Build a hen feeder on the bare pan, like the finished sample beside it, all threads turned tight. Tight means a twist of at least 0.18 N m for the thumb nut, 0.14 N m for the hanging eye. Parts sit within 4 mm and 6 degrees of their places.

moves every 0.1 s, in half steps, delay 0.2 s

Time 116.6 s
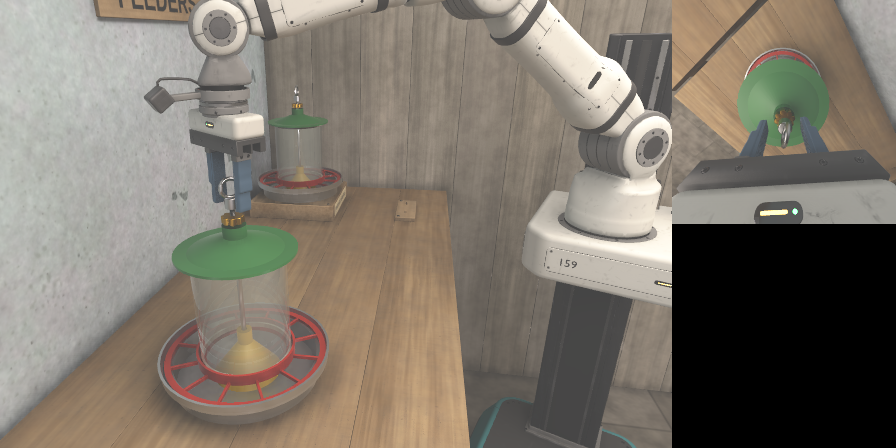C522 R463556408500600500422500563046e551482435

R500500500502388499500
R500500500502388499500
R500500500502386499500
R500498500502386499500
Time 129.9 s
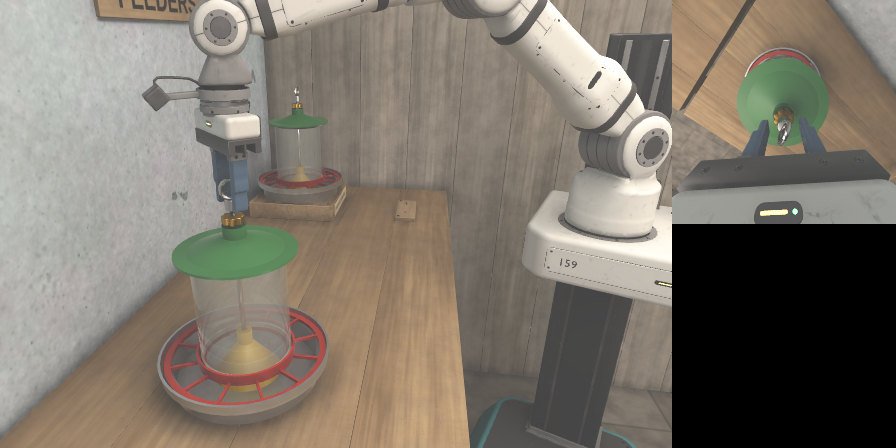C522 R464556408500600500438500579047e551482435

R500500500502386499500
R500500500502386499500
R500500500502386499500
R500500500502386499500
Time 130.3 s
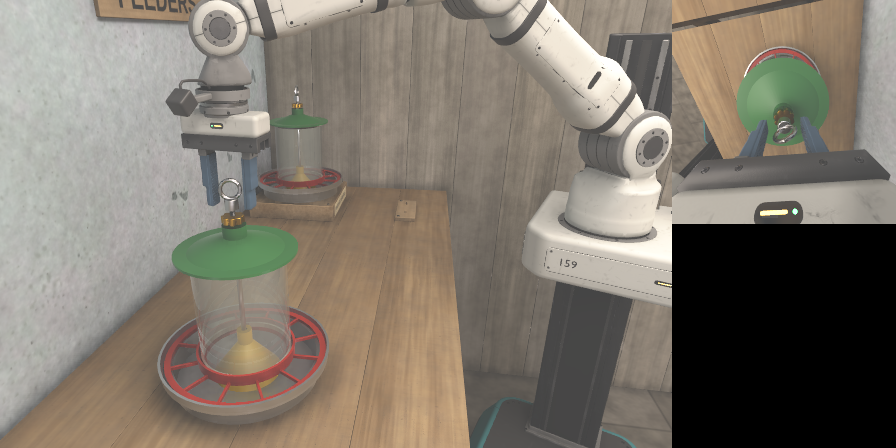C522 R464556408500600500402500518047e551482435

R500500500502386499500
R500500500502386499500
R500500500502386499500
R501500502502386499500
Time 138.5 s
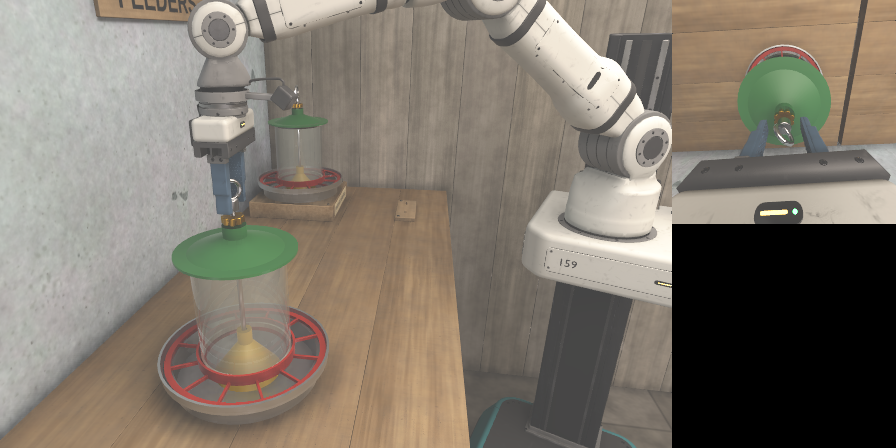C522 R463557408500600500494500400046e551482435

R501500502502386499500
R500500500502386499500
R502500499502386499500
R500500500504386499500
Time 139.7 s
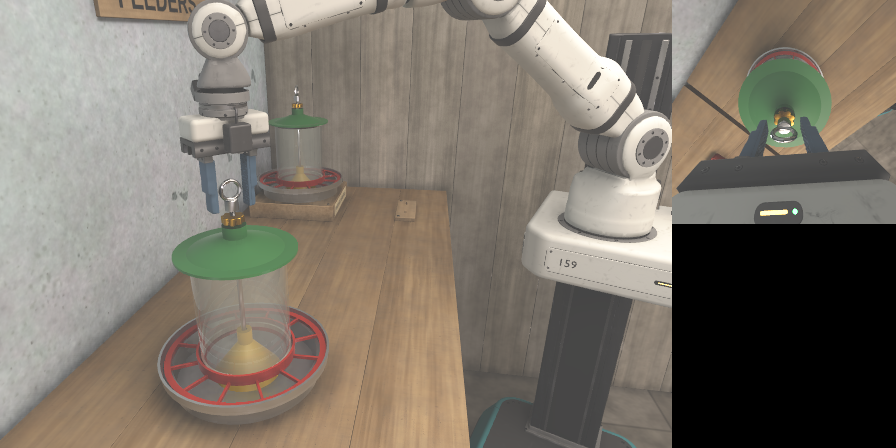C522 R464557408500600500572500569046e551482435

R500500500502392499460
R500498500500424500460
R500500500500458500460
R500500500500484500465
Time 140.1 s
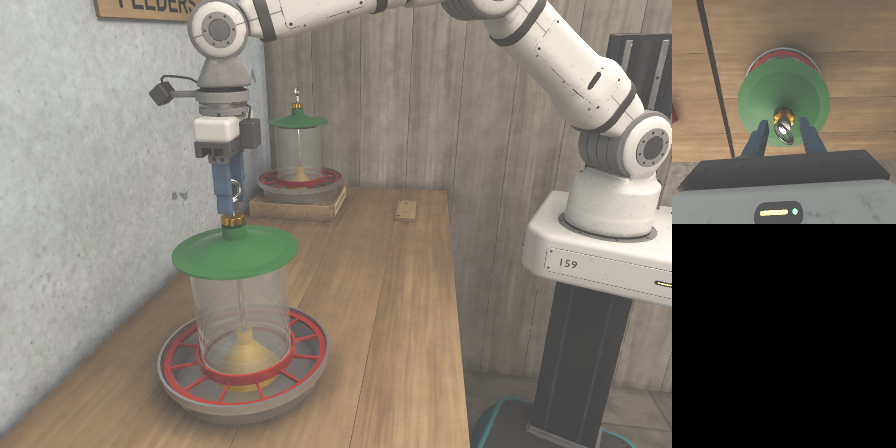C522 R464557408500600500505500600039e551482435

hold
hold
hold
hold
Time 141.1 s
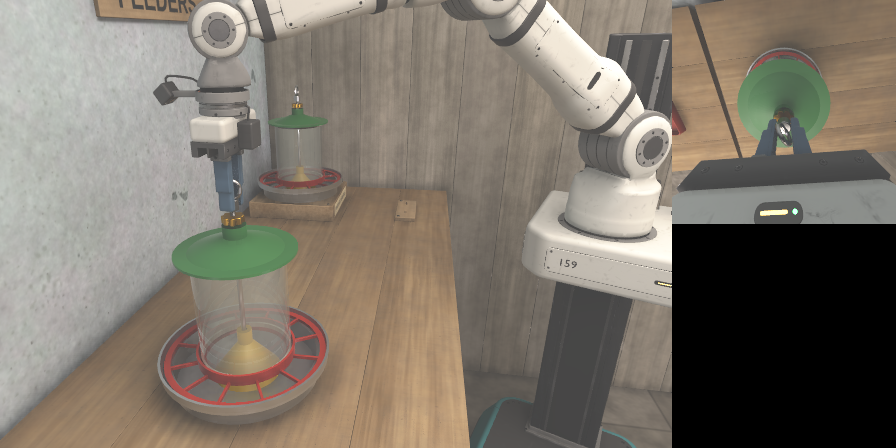C522 R463557408500600500533500594019e551482435

R500498500496618501500
R500500500496618501500
R500500500496618501500
R500500500498618501500
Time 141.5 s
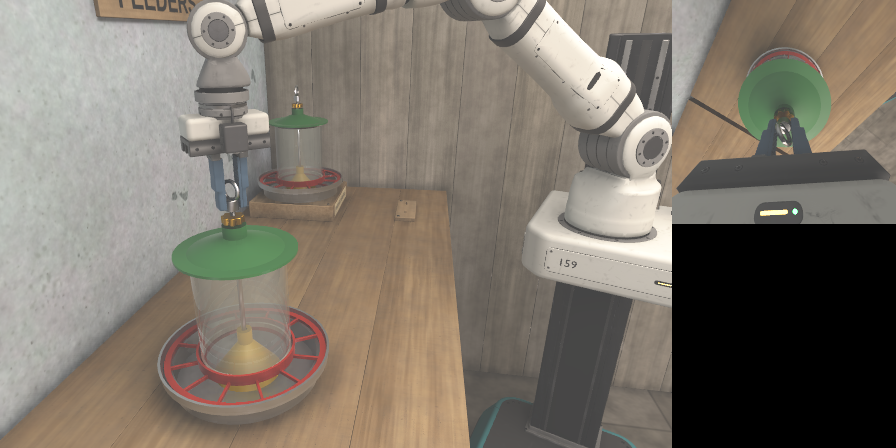C522 R463557408501600500591499540019e551483435

R500500500498618501500
R500500500498618501500
R500500500498620501500
R500500500498620501500
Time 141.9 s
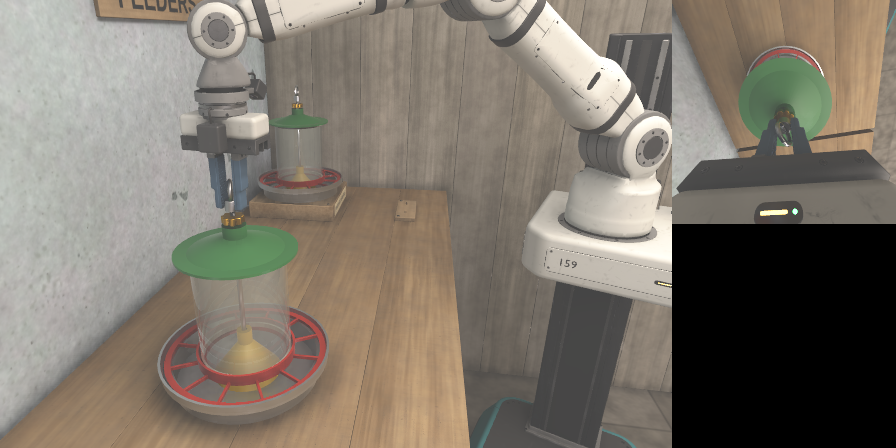C522 R463557408501600500592500460019e551483435

R500500500498618501500
R500500500496618501500
R500500500496618501500
R500500500496618501500
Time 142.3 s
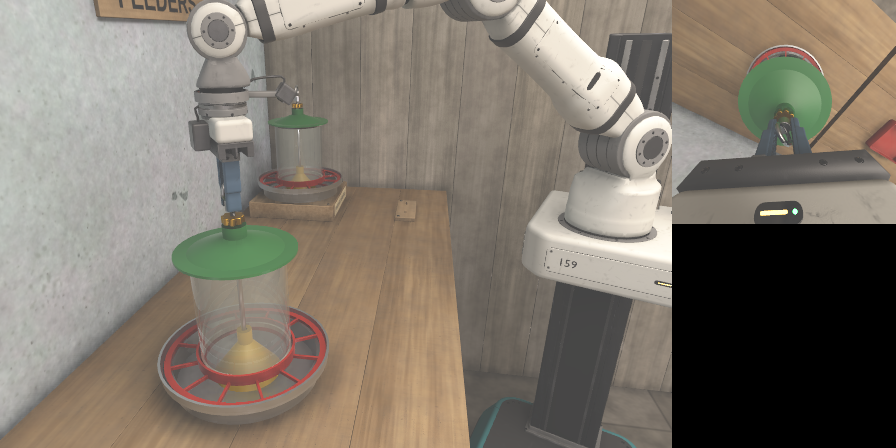C522 R463557408501600500533500406019e551483435

R500500500498618501500
R500500500498618501500
R500500500496618501500
R500500500496618501500
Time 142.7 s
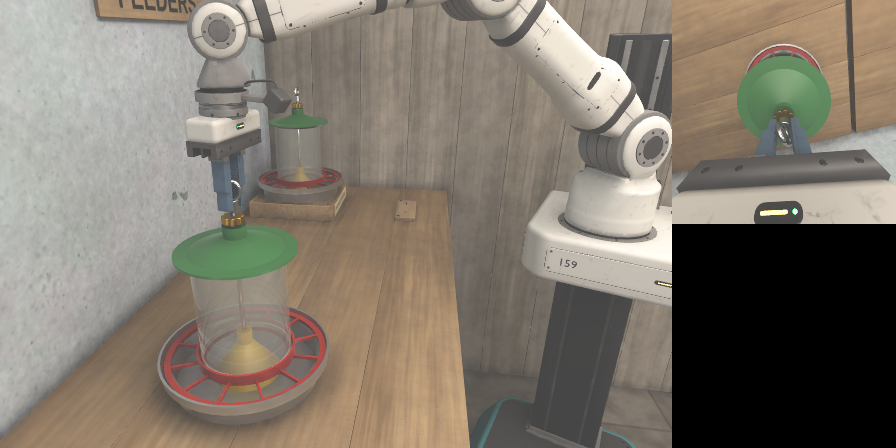C522 R463557408500600501444501417019e551483435

R500500500496618501500
R500500500496618501500
R500500500496616501500
R500500500499604503500
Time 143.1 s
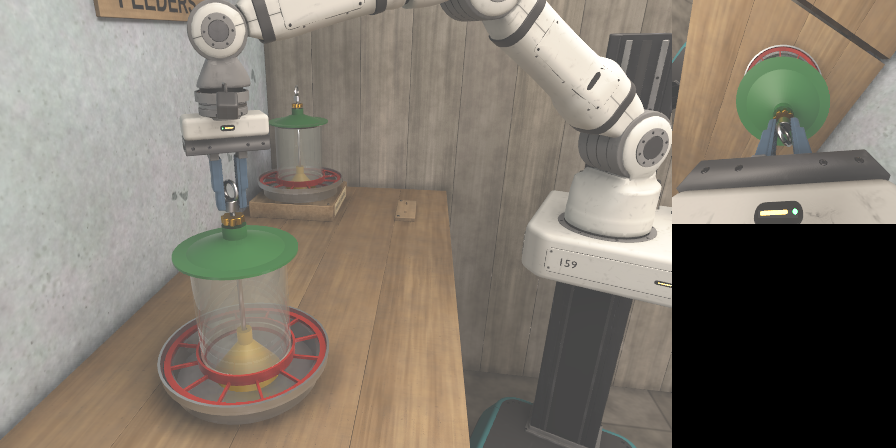C522 R463557408501600500403501475019e551483435

R500500500499588503500
R500500500498566501500
R500500500498548501500
R500500500500528500500
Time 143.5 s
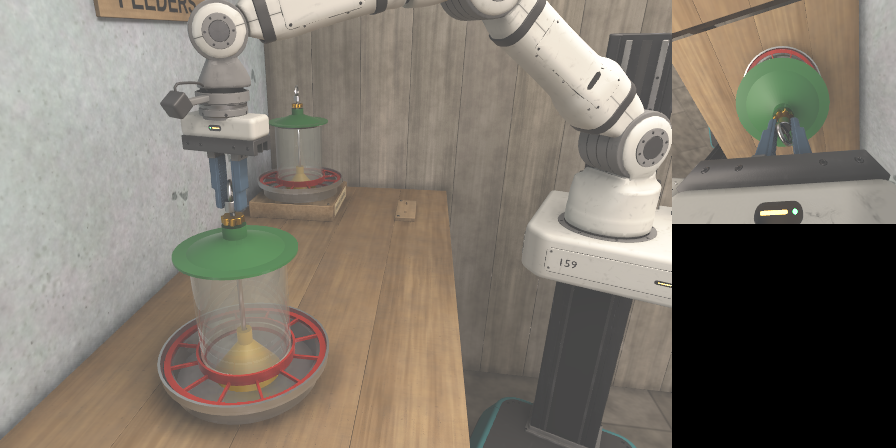C522 R463557408500600500411500545019e551482435

hold
hold
hold
hold
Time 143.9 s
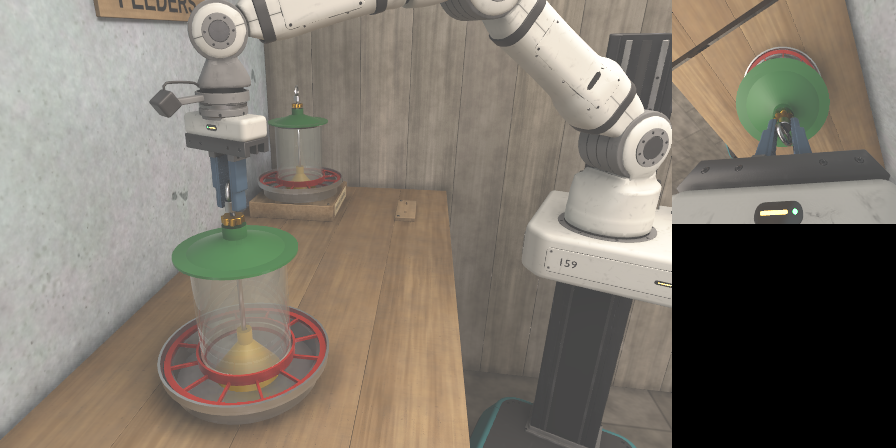C522 R463557408500600500417500555019e551482435

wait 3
R500502500
hold
hold
R500502500500514500500
R500502500500524500500
R500502500500520500500
hold
hold
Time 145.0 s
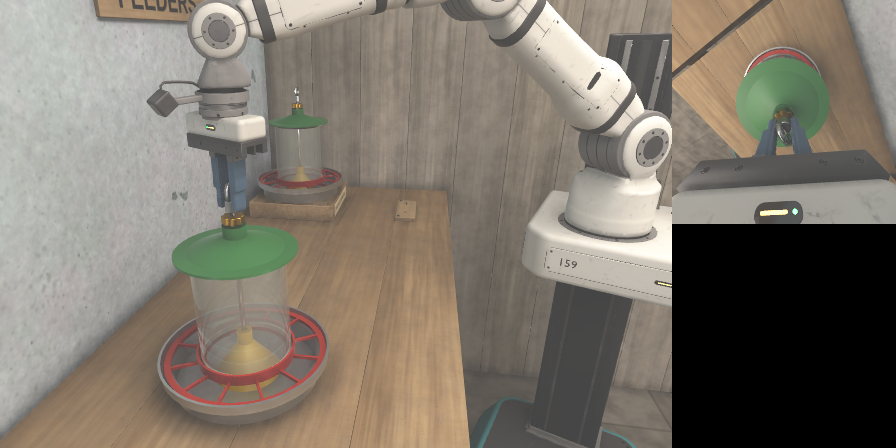C522 R463557408500600500422500563019e551483435

hold
hold
R500500500501502502521
hold
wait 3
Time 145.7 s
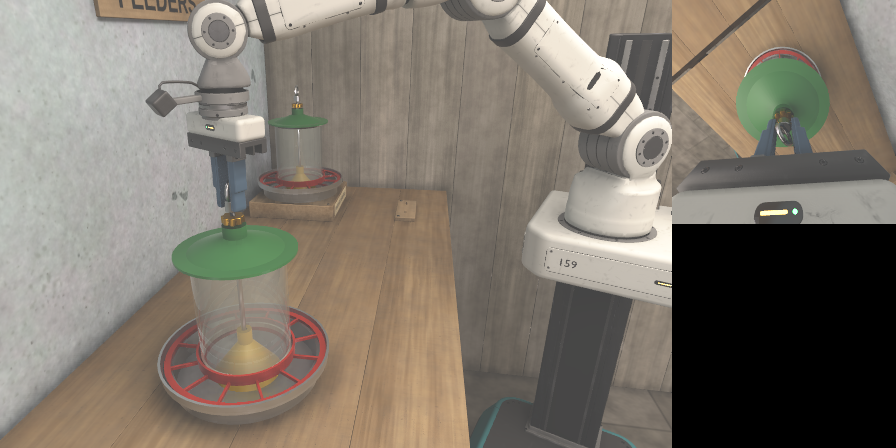C522 R463557408500600500423500564025e551483435

R501498502
hold
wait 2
R500478500
R502454499500500500520
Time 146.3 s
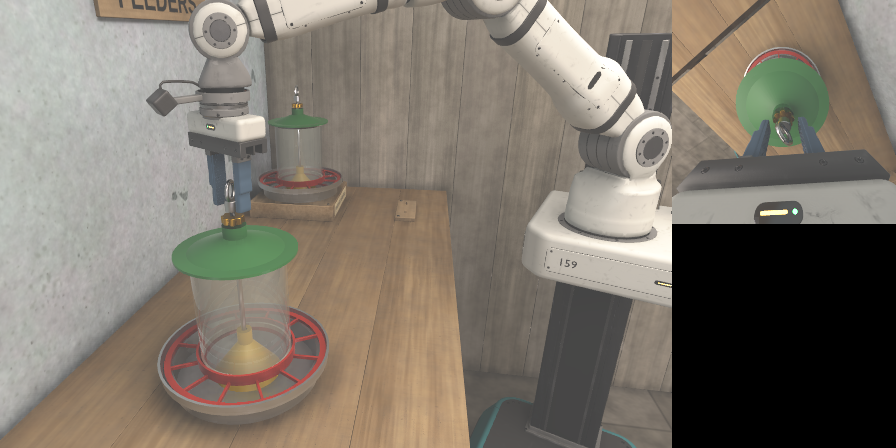C522 R463557408500600500423500564040e551482435

R503432501
R507428502499500503500
R522442507495500515500
R540464511492500524500
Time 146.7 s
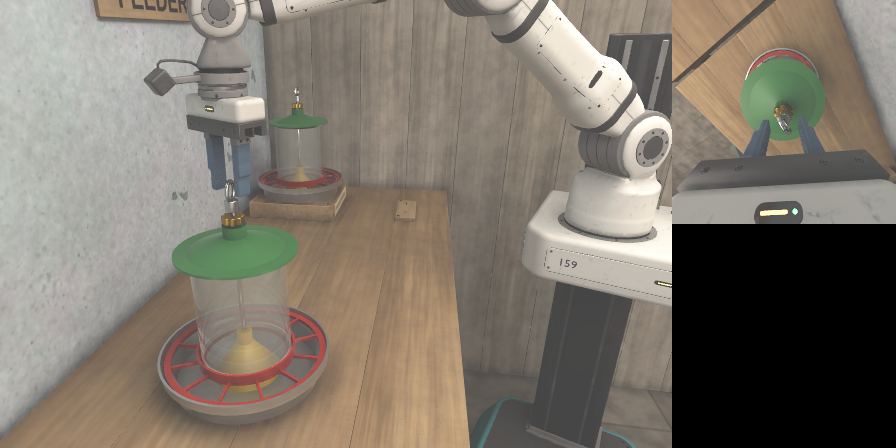C522 R464547408500600500423500564044e553480436

R559478516491500533500
R566484518490500536500
R568486517489500538500
R569486519489500538500
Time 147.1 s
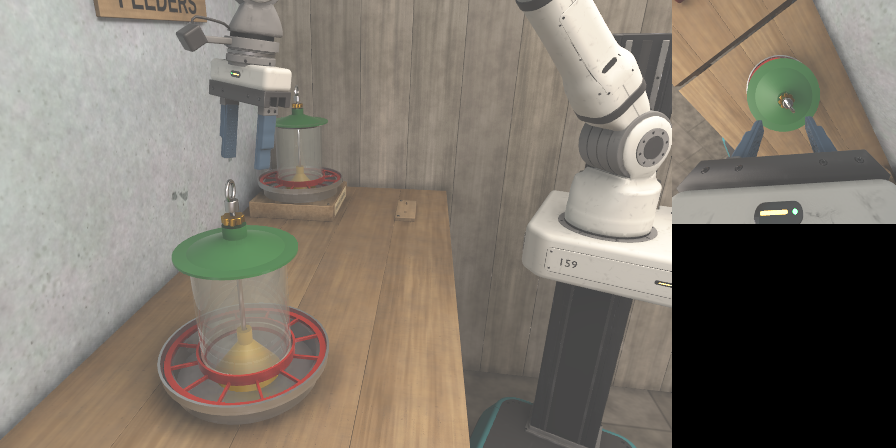C522 R470541410485599496424491565060e567466439

R565488519490500536500
R559490514491500533500
R545492511494498524500
R531494508496498517500
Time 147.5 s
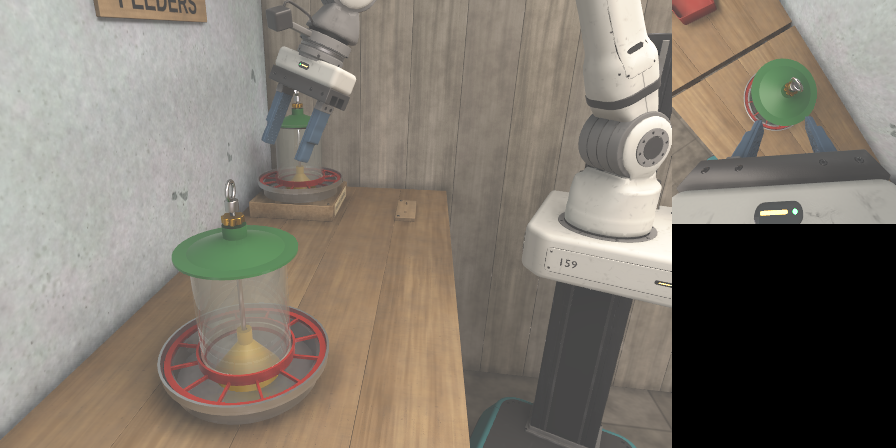C522 R484538414459591488429477566060e591451446

R512498504
R504500500
hold
R500500500
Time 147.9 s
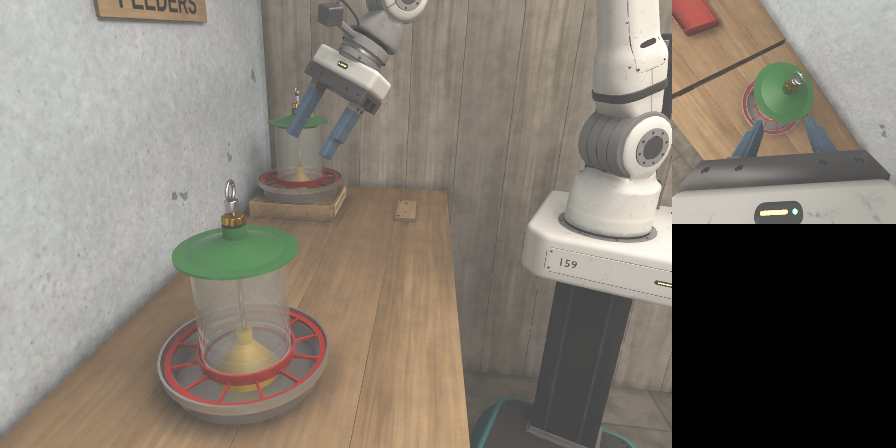C522 R491537416448584485432470567060e602447449

hold
hold
hold
hold
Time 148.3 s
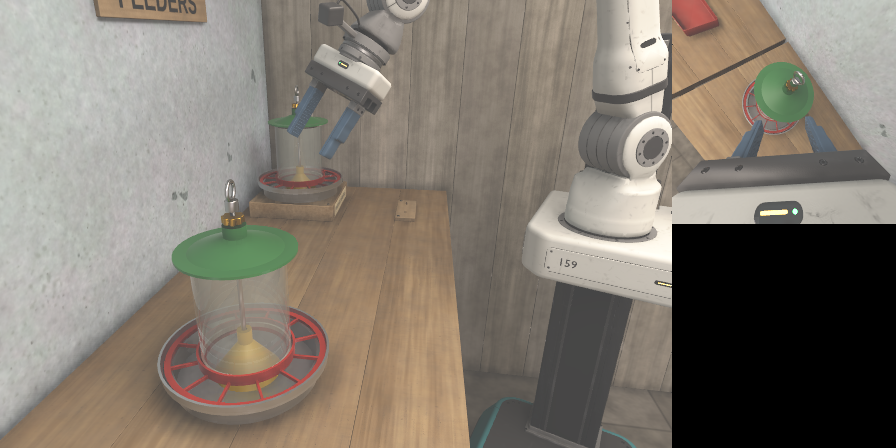C522 R491537416448584485432470567060e602447449

hold
hold
hold
hold
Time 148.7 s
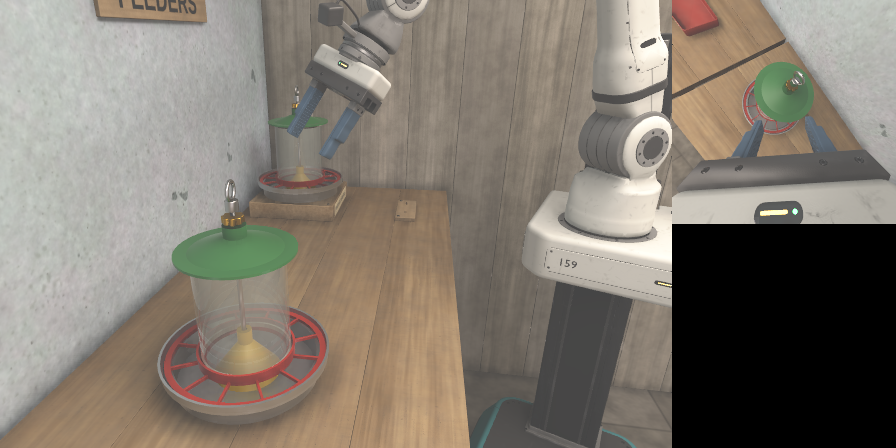C522 R491537416448584485432470567060e602447449

done
